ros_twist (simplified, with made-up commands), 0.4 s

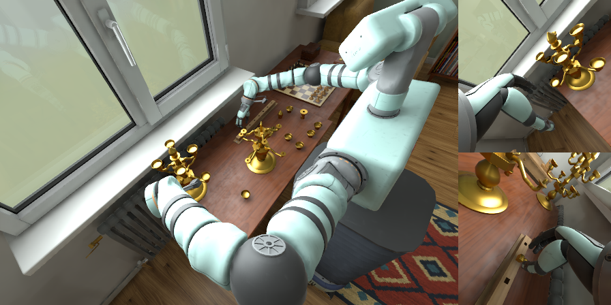R 586 -96 72, -1 -2 -100, 9 100 -2, 26, tips 13 20 104, 20 59 105, 5 58 105. L 414 475 314, 0 -1 -100, -100 0 0, 70, tips 12 2 105, 20 -80 105, 5 -80 105. Base. Camera 37 536 909, 46 -41 -79, -76 -64 -11

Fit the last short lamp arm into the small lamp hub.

right_twist: {linear: {x: 0.002, y: 0.003, z: -0.062}, angular: {x: 0.02, y: -0.01, z: -0.02}}
right_gripper: {position: 0.026}
right_thumb: {thumb_x: 0.000, thumb_y: 0.000, thumb_z: 0.000}
right_index: {index_x: 0.000, index_y: 0.000, index_z: 0.000}
right_middle: {middle_x: 0.000, middle_y: 0.000, middle_z: 0.000}
left_twist: {linear: {x: 0.000, y: 0.000, z: 0.000}, angular: {x: 0.00, y: 0.00, z: 0.00}}
left_gripper: {position: 0.071}
left_thumb: {thumb_x: 0.000, thumb_y: 0.000, thumb_z: 0.000}
left_index: {index_x: 0.000, index_y: 0.000, index_z: 0.000}
left_middle: {middle_x: 0.000, middle_y: 0.000, middle_z: 0.000}
cmd_vel: {linear: {x: 0.000, y: 0.000}, angular: {z: 0.000}}
